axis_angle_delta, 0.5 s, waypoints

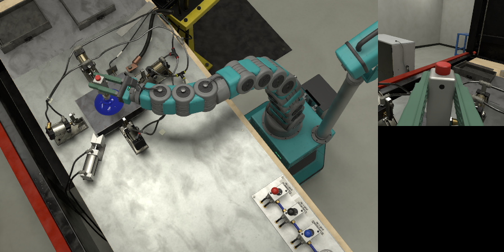R 693 -307 1052, 60 -80 -3, -80 -60 0, 30. Camera 802 502 2370, -19 -35 -92, -83 56 -4

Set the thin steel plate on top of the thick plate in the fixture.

position: -0.1 0.3 -0.5; gripper: 0.0
